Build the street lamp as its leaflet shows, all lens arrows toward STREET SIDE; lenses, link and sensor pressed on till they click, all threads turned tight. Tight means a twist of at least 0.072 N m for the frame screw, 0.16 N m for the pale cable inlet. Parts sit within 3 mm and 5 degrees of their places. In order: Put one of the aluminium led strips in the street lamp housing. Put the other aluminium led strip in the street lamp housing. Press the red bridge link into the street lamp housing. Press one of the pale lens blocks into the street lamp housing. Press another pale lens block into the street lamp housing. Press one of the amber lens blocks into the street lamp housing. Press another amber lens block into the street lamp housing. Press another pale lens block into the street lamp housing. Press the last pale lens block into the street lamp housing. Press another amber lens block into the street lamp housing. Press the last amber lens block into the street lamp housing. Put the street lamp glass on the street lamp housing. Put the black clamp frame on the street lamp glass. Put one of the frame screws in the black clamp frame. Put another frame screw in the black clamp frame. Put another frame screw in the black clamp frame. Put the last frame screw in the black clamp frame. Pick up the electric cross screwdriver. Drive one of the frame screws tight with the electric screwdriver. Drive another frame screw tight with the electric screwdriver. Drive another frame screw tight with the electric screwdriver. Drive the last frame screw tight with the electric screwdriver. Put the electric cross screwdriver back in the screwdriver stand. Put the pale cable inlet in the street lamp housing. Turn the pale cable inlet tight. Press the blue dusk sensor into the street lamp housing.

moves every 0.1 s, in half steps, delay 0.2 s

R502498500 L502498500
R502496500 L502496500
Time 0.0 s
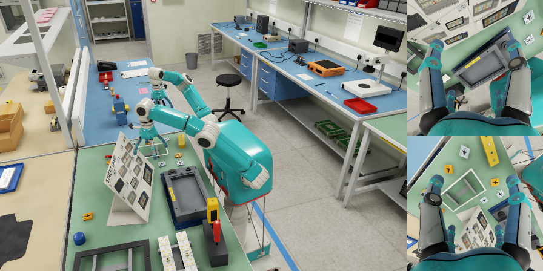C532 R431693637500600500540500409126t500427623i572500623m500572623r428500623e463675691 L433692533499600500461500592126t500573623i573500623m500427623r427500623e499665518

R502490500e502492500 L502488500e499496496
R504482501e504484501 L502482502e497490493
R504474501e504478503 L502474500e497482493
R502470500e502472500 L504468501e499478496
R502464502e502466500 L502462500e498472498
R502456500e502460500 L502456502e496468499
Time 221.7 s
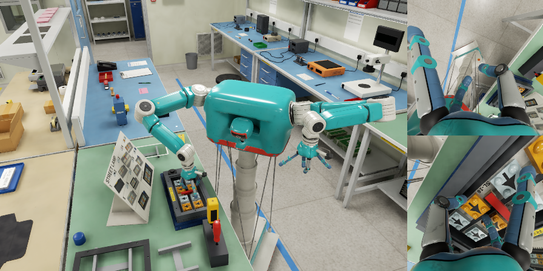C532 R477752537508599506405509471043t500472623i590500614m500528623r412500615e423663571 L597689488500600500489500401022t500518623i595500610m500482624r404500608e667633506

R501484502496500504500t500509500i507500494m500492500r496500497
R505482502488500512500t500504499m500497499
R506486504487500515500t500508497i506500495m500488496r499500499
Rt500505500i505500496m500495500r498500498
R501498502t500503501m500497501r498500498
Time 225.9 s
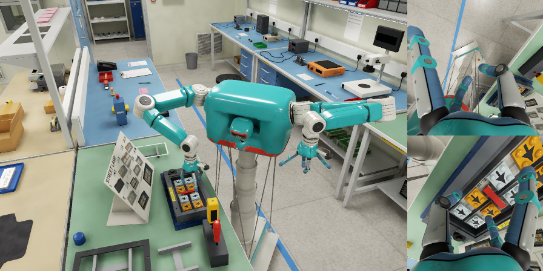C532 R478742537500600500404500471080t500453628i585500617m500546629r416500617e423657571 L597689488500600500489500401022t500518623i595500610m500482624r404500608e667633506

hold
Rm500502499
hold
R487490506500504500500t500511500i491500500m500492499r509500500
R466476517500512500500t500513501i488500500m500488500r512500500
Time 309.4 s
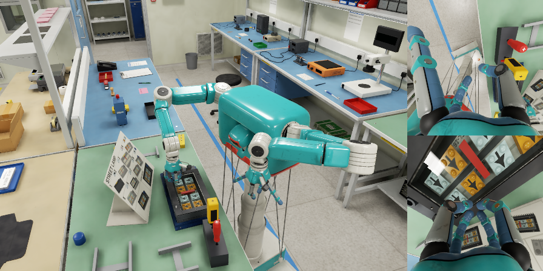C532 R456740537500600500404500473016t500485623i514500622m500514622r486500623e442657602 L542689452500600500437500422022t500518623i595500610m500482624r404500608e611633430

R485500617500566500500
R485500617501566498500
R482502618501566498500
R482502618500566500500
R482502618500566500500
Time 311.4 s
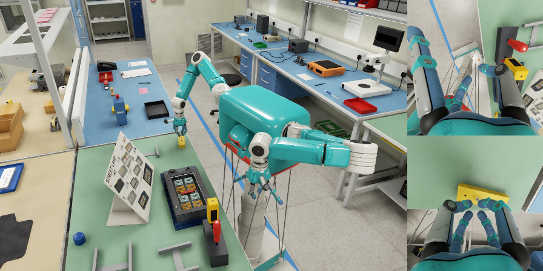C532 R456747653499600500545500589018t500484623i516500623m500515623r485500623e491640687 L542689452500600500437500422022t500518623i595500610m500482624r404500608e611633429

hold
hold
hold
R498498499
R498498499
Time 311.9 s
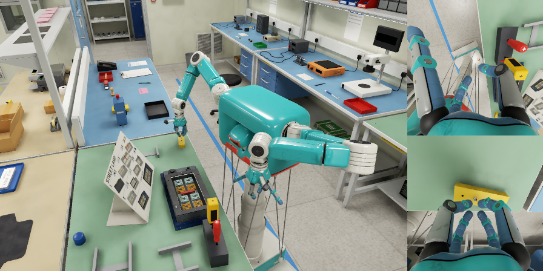C532 R456748654500600500546500589018t500484623i516500623m500515623r485500623e491640687 L542689452500600500437500422022t500518623i595500610m500482624r404500608e611633430

hold
hold
R500518500
R502538501
R502544501
R502536501
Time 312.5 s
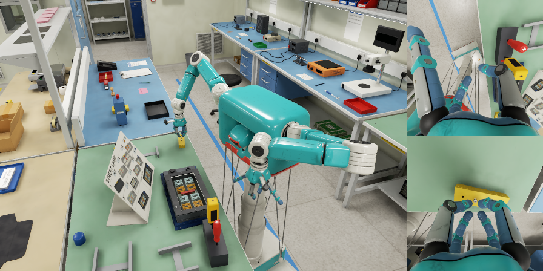C532 R456749654500600500546500589018t500484623i516500623m500515623r485500623e489640687 L542689452500600500437500422022t500518623i595500610m500482624r404500608e611633430

R502520501
hold
hold
Rt500504500i496500500m500496500r504500500
Rt500505500i495500500r505500500
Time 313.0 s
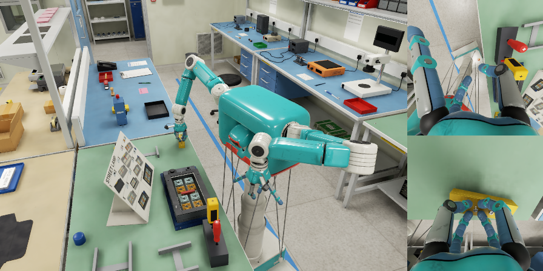C532 R456757654500600500546500589017t500484623i516500623m500515623r485500623e482644684 L542689452500600500437500422022t500518623i595500610m500482624r404500608e611633430

Rt500505500i495500500m500495500
Rt500505500i500500499m500495500r505500500
Rt500505500i502500500m500495500r505500500
Rt500505500m500495500r505500500
Rt500502499i498500500m500497499r502500499
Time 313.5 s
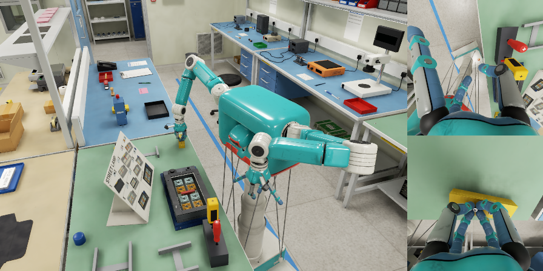C532 R456757654500600500546500589007t500490623i512500623m500511623r490500623e482643684 L542689452500600500437500422022t500518623i595500610m500482624r404500608e611633430

Rt500505497i492500497m500492495r507500496
Rt500508494i487500494m500487492r511500492
Rt500509494i488500493m500486491r513500492
Ri489500494r511500493
hold
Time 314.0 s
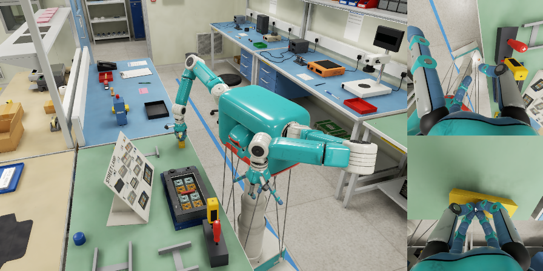C532 R456757654500600500546500589004t500492623i510500622m500509623r492500623e482643684 L542689452500600500437500422022t500518623i595500610m500482624r404500608e611633430

hold
R500494500
R500490500
R500486500
R500482500
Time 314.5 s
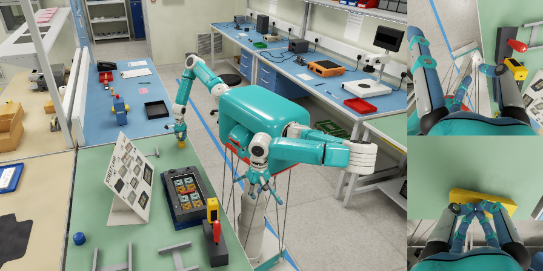C532 R456757654500600500546500589004t500492623i510500622m500509623r493500622e482643685 L542689452500600500437500422022t500518623i595500610m500482624r404500608e611633430

R500478500
R499474497
R494468480500492500500
R482466456500482500500
R470474426500468500500
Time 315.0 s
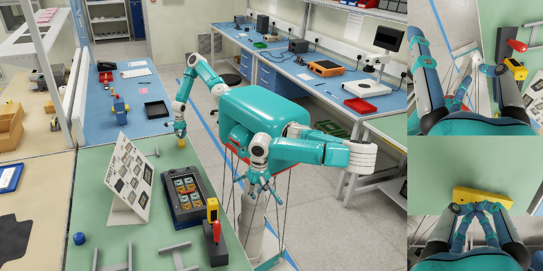C532 R456752654500600500546500589004t500492623i510500622m500509623r493500622e486641686 L542689452500600500437500422022t500518623i595500610m500482624r404500608e611633430

R461484402500458500500
R462486390500452500500
R469486385500452500500
R481486381500452500500e418518438
R489486379500452500500t500509495r510500495e421512431
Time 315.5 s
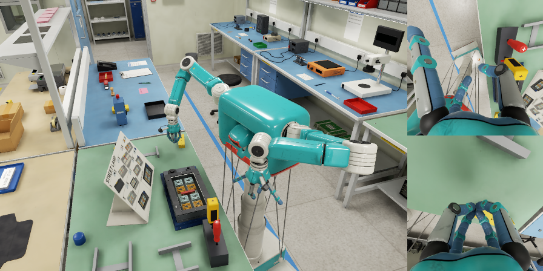C532 R447746630500600500512500599004t500492623i510500622m500509623r493500622e475645680 L542689452500600500437500422022t500518623i595500610m500482624r404500608e611633430

R494484379499452502500e425510419
R500486381498454499500
R503486383498452499500
R505486381499452502500
R505484381499452502500
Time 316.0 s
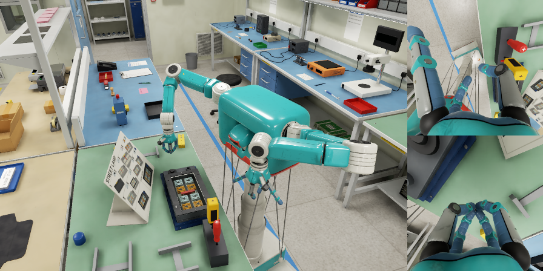C532 R445743598500600500468500595004t500492623i510500622m500509623r493500623e454649660 L542689452500600500437500422022t500518623i595500610m500482624r404500608e611632429

R503484380500452500500
R505486381500454500500e470504388
R506486382500454500500
R504484385500454500500
R503486394500458500500
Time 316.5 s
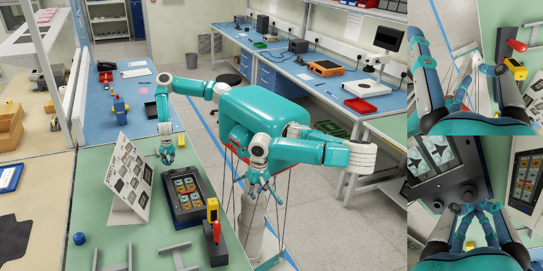C532 R446740566500600500431500572004t500492623i510500622m500509623r493500623e442652633 L542689452500600500437500422022t500518623i595500610m500482624r404500608e611633430

R504502420497468501500
R504514451497480501500
R502512478500490500500
hold
hold
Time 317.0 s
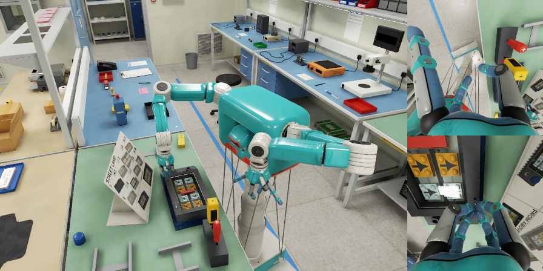C532 R447740544500600500412500548004t500492623i510500622m500509623r493500623e441656611 L542689452500600500437500422022t500518623i595500610m500482624r404500608e611633430

hold
hold
hold
R502496504
hold
hold
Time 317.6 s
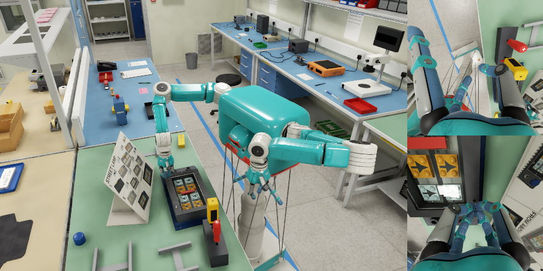C532 R447740544500600500412500548004t500492623i510500622m500509623r493500623e441656609 L542689452500600500437500422022t500518623i595500610m500482624r404500608e611633430

hold
R504508500
R504518500500498500500
R504520500
R502514501
R502506501
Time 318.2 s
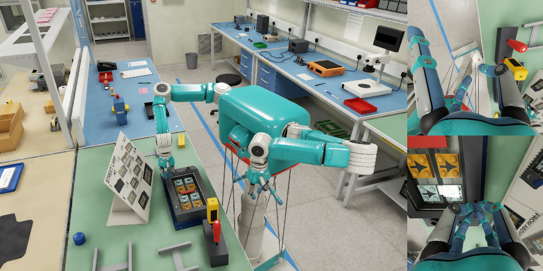C532 R447742544500600500412500547004t500492623i510500622m500509623r493500623e441657609 L542689452500600500437500422022t500518623i595500610m500482624r404500608e611633430

hold
hold
hold
R500498500
R500502500
R502508501
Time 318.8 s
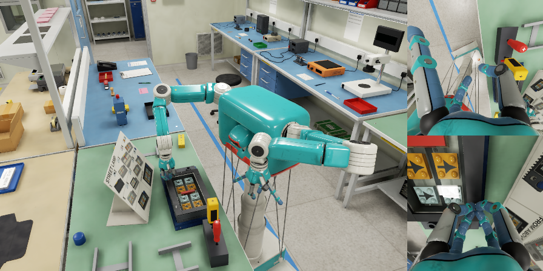C532 R448744544500600500412500547004t500492623i510500622m500509623r493500623e441659609 L542689452500600500437500422022t500518623i595500610m500482624r404500608e611633430

R502510501
R500508500500502500500
hold
hold
hold
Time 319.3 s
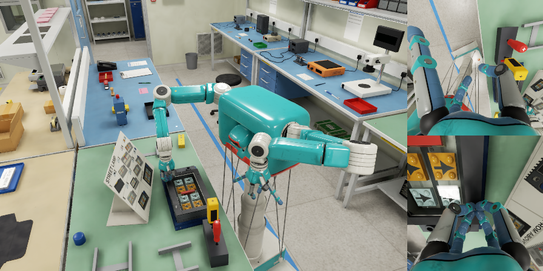C532 R447747544500600500412500548004t500492623i510500622m500509623r492500623e441660608 L542689452500600500437500422022t500518623i595500610m500482624r404500608e611633430

Ri490499494m499488493r510499494
hold
R503496499
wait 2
R503496499t500506497i493499497m499492496r507499496
Rt500501499i498500499m500498499r502500499
Rt500499500i501500500m500501500r499500500
Rt500497500i502500500m500502500r498500500
Rt500496500i504500500m500503500r497500500
Rt500494500i506500500m500505500r493500500
Rt500494500i506500500m500506499r493500500
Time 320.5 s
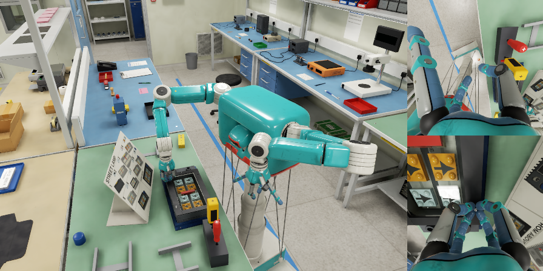C532 R447747544500600500412500548007t500490623i511500622m500511623r491500623e441660608 L542689452500600500437500422022t500518623i595500610m500482624r404500608e611633430

Rt500495500i503500501m500505500r494500500
Ri502500501m500503500
hold
hold
Rr499500500
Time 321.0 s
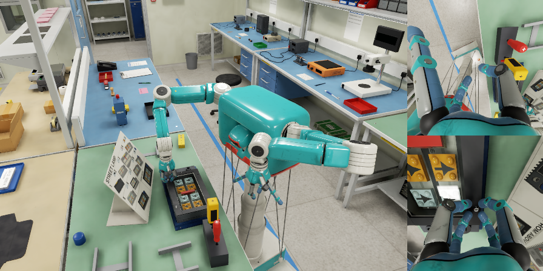C532 R448747544500600500412500548021t500483623i517500623m500517623r483500623e441660608 L542689452500600500437500422022t500518623i595500610m500482624r404500608e611633430

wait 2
R502490501
R502482501
R500474500
R501470503
R501470522500510500500t500503499i494500498m500494498r506500498
R500474547500522500500t500502500i498500500m500498500r502500500e499472539
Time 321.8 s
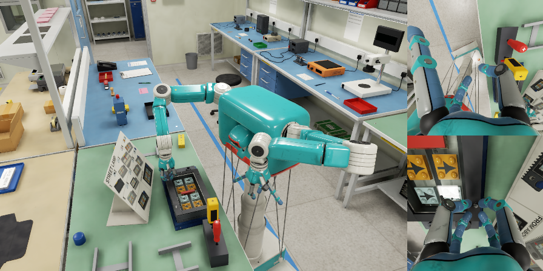C532 R447743544500600500412500548021t500483623i517500623m500517623r482500623e441659609 L542689452500600500437500422022t500518623i595500610m500482624r404500608e611633430

R497484578500536500500t500504498i493500497m500493497r507500497
R497496601500548500500t500500501i501500501m500501501r499500501
R499504614500554500500t500503499i495500498m500495498r505500498
R497504617500556500500t500507497i489500495m500490495r510500495
R497502617500554500500t500499501i502500501m500502501r498500501
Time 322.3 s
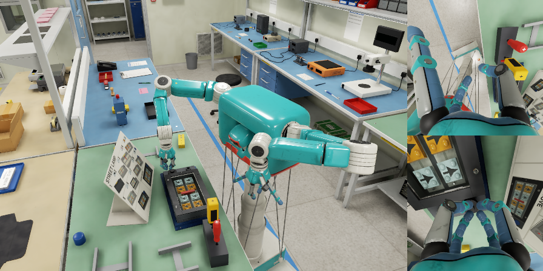C532 R447739562500600500430500572015t500485622i513500622m500513622r486500622e441653623 L542689452500600500437500422022t500518623i595500610m500482624r404500608e611633429

R497502617500554500500
R497502617500556500500
R496504615500556500500m500504502
R496504615500554500500i502500501
R497502617501554498500
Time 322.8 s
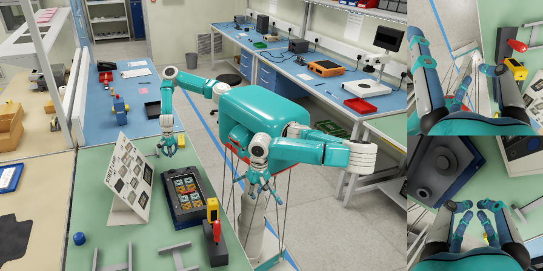C532 R445741590500600499470500595015t500485623i514500622m500514622r486500622e450650653 L542689452500600500437500422022t500518623i595500610m500482624r404500608e611633429

R501502618501554498500
R506504616502554501500
R512504615502556501500
R517502614500556500500
R524502615500554500500
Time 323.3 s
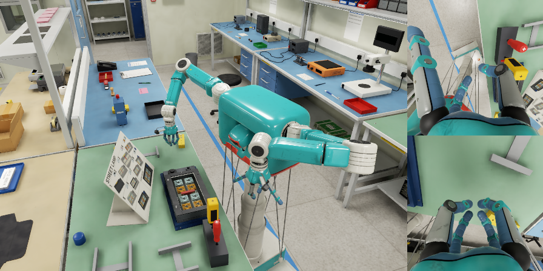C532 R445742624500600500526500597017t500485623i515500623m500515623r485500623e468646675 L542689452500600500437500422022t500518623i595500610m500482624r404500608e611633429

R529504614500554500500
R532504609500554500500e579482532
R532504597500548500500e570488524
R526514569502534501500e539492512
R517524541503520499500e503500502
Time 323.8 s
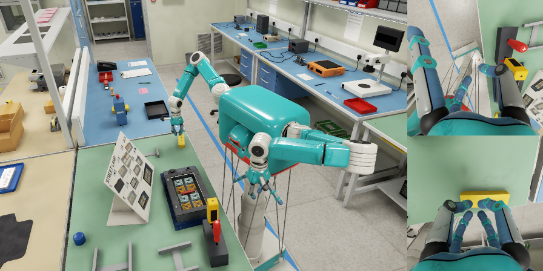C532 R452744654500600499570501572017t500485623i515500623m500515623r485500623e490640687 L542689452500600500437500422022t500518623i595500610m500482624r404500608e611633429

R506520518
R500506504500502500500
hold
hold
R503520502
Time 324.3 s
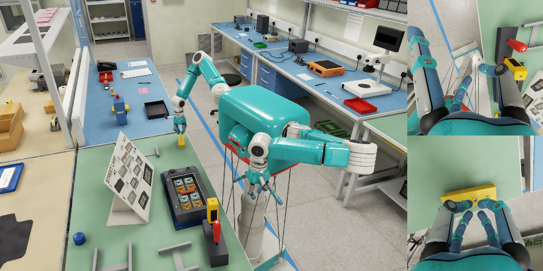C532 R455748662500600500578500562017t500485623i515500623m500515623r485500623e494639688 L542689452500600500437500422022t500518623i595500610m500482624r404500608e611633429

R502542504
R501546503
R502536501
R503520499
hold
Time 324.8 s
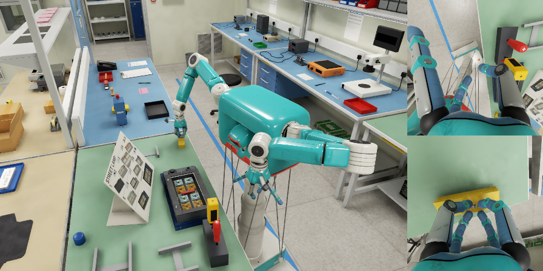C532 R455755662500600500578500562017t500485623i515500623m500515623r485500623e488641687 L542689452500600500437500422022t500518623i595500610m500482624r404500608e611633429

hold
Ri501500500
Rt500504500i495500500m500496500r504500500
hold
Rt500504500m500495500
Rt500504500i495500500m500495500r504500500
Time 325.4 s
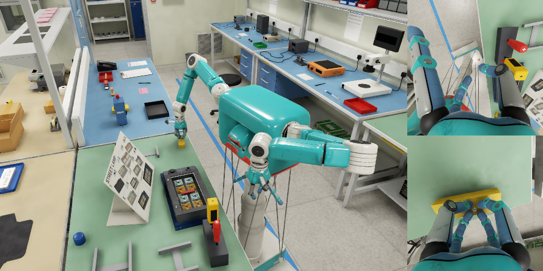C532 R455757662499600500578500562014t500487623i514500623m500514623r486500623e486642686 L542689452500600500437500422022t500518623i595500610m500482624r404500608e611633429

Rt500504500i496500500m500496500r504500500
Rt500501500i495500500r504500500
Rt500501499i497500499m500497499r502500499
Rt500505497i493500496m500492496r507500496
Rt500509495i489500493m500488493r511500493
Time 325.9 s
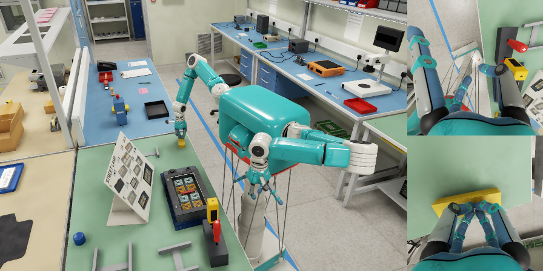C532 R455757662500600500578500562007t500490623i509500624m500510624r490500623e486642686 L542689452500600500437500422022t500518623i595500610m500482624r404500608e611633429

Ri488500492m500487492r513500492
Rr512500493
R502502501
Ri489500494
hold
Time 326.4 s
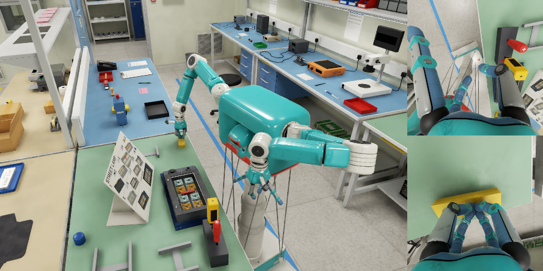C532 R455757662500600500578500562004t500491622i508500622m500508622r491500622e485642686 L542689452500600500437500422022t500518623i595500610m500482624r404500608e611633429

hold
R502496501
R502488501
R503482499
R501480498
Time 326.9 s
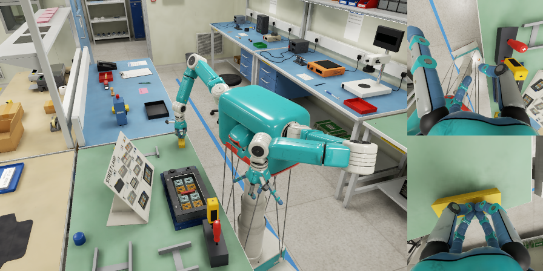C532 R455757662500600500578500562004t500491622i508500622m500508622r491500622e486642686 L542689452500600500437500422022t500518623i595500610m500482624r404500608e611633430

R500478500
R499472497
R505460480498490499500
R512450458498476499500
R519446427500460500500
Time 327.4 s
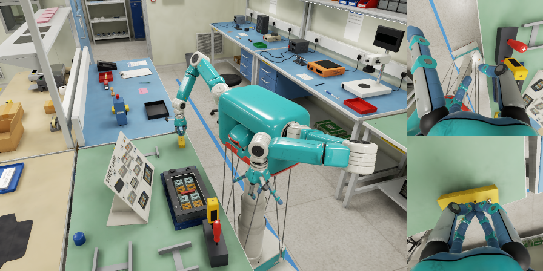C532 R456751661500600500578500563004t500491622i508500622m500508622r491500622e490640687 L542689452500600500437500422022t500518623i595500610m500482624r404500608e611633430

R523448404500448500500
R518454389500440500500
R509464381498438499500m500489494
R498478377498438499500
R492488375498438499500
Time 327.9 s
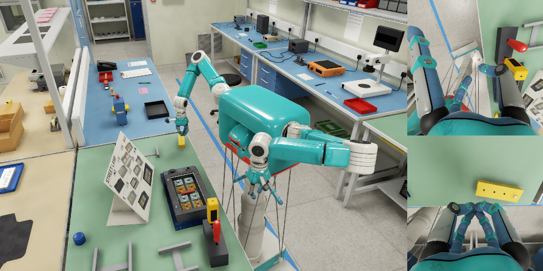C532 R460738638500600500544500590004t500491623i508500622m500508622r491500622e491639687 L542689452500600500437500422022t500518623i595500610m500482624r404500608e611633429

R493496376500440500500
R503498376500440500500
R518498378498438499500
R531496380497438501500e410524389
R542498385499440502500
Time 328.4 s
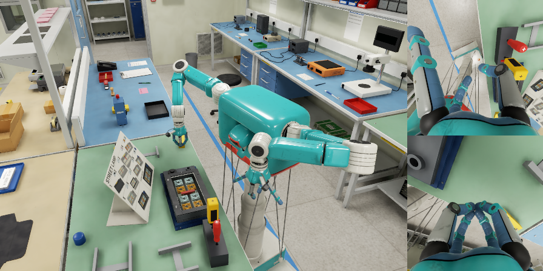C532 R460736605500600500488500599004t500491622i508500622m500508622r491500622e464647671 L542689452500600500437500422022t500518623i595500610m500482624r404500608e611633430

R551498386500440500500
R558498390498440499500
R564496394498442499500e464520356
R566496400500442500500e477512353
R566500407500446500500
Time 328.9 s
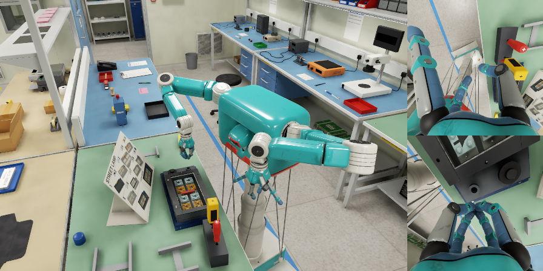C532 R473736575501600500436501577004t500491622i508500622m500508622r491500622e443654638 L542689452500600500437500422022t500518623i595500610m500482624r404500608e611633430

R552510431498458499500
R533518457498474499500
R516512482499488502500t500508495i489499494r512499493
R505504496i489499494r512499493
Ri489499494r512499493
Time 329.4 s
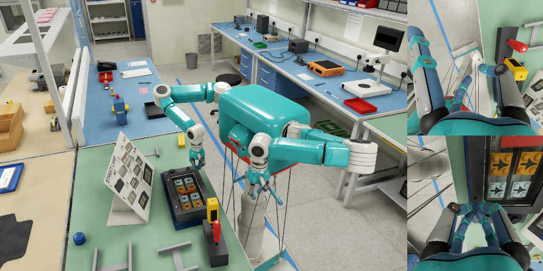C532 R485738556501600500413501549004t500491622i508500622m500508622r491500622e441659608 L542689452500600500437500422022t500518623i595500610m500482624r404500608e611632429

Ri489499494r512499494
Ri489499494r512499494
Ri489499494r512499494
R502504501i489499494r512499493 Le502512501
R499516502i489499494r512499493
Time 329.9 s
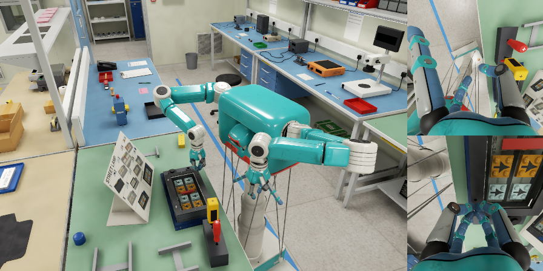C532 R486739556500600500412500548004t500491622i508500622m500508622r491500623e441660606 L542689452500600500437500422022t500518623i595500610m500482624r404500608e611632429

R499522502i489499494m499489494r512499493
R498520499i489499494m499489494r512499493
R502516501i489498494m499489494r512498493
R502506501500498500500i489498494m499489494r512498493
Rt500508496i489498494m499489494r512498493
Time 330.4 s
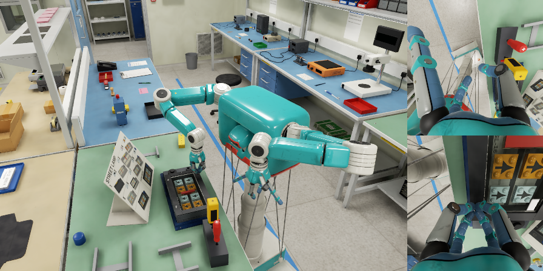C532 R485743556500600500412500548004t500491622i508500622m500509622r491500622e441664606 L542689452500600500437500422022t500518623i595500610m500482624r404500608e611633430

Ri489498494m499489494r512498493
Ri489498494m499489494r512498493
R500500500i489498494m499489494r512498493
R499504502500502500500i489498494m499489494r512498493
R499508502i489498494r512498493
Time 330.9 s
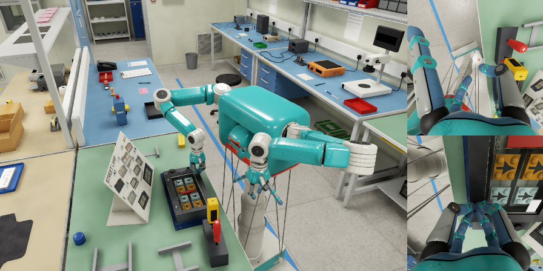C532 R485745556500600500412500547004t500491622i508500622m500509622r491500622e441664606 L542689452500600500437500422022t500518623i595500610m500482624r404500608e611633430

R500510500i489498494r512498493
R502506501i489498494r512498493
Ri489498494r512498493
Ri489498494r512498493
Ri489498494r512498494
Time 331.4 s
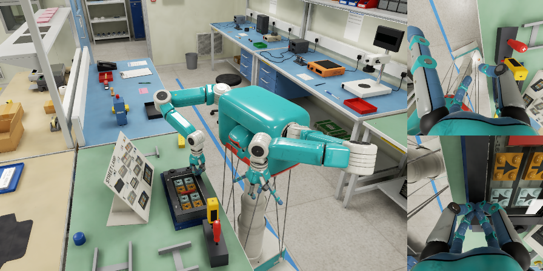C532 R485747556500600500412500548004t500491622i508500622m500509622r491500622e441666606 L542689452500600500437500422022t500518623i595500610m500482624r404500608e611633430

Rt500507496i490498495m500490495r510498494
Rt500503499i496499498m500496498r504499498
Rt500499500i501500500m500501500r499500500
Rt500498500i502500500m500502500r498500500
Rt500497500i503500500m500503500r497500500
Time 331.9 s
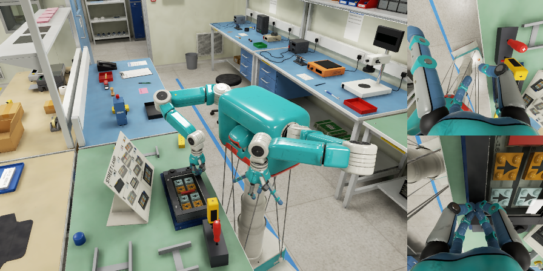C532 R485747556500600500412500548005t500491623i509500623m500509623r490500622e441666606 L542689452500600500437500422022t500518623i595500610m500482624r404500608e611633430

Rt500496500i504500500m500504500r496500500
Rt500494500i507500500m500506500r494500500
Rm500506500
hold
hold
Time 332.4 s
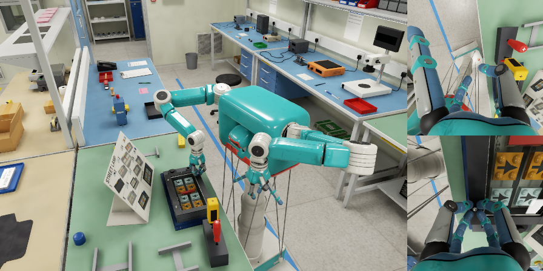C532 R485747556500600500412500548016t500485623i514500623m500514623r485500622e441666606 L542689452500600500437500422022t500518623i595500610m500482624r404500608e611633430

Rt500499500
hold
hold
R500492500
R500484500
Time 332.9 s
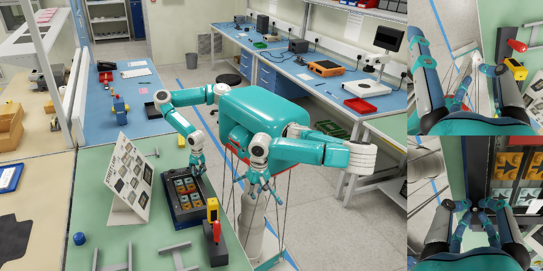C532 R485747556500600500412500548022t500482623i517500623m500517623r483500623e441666606 L542689452500600500437500422022t500518623i595500610m500482624r404500608e611633430

R500474500
R498470503500502500500t500502500i498500500m500498500r501500500
R483470516500512500500t500503499i495500498m500495498r504500498
R462474531500522500500t500502500i498500500m500498500r501500500
R436486552500536500500t500504498i493500497m500494497r506500497
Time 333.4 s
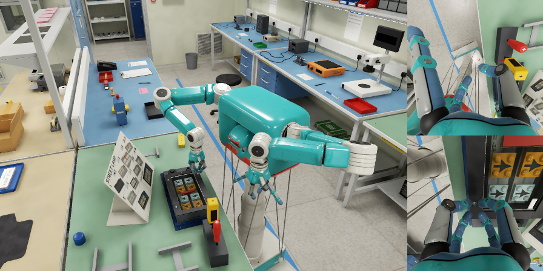C532 R485742556500600500412500548021t500483623i517500623m500517623r483500623e441663607 L542689452500600500437500422022t500518623i595500610m500482624r404500608e611633430

R417498571500548500500t500500501i501500501m500501501r499500501
R414502584502554501500t500503499i495500498m500495498r504500498e513478620
R419504591502556501500t500507497i490500495m500490496r510500496e525478613
R428504599500556500500t500499501i503500502m500502502r498500502e536480618
R440504606500554500500i506500503e545480614
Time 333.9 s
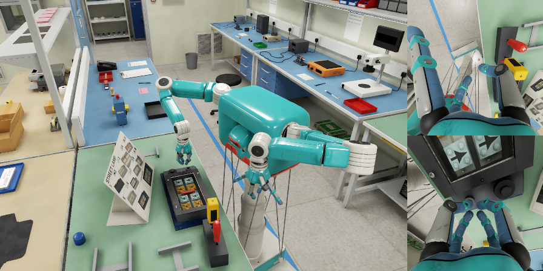C532 R465740573500600500439500579012t500486622i512500622m500512621r487500621e442658632 L542689452500600500437500422022t500518623i595500610m500482624r404500608e611633430

R450502613500554500500m500507503
R462504617502556501500i504500501
R472504619502556501500t500499500
R480502621502554501500
R491502623500554500500
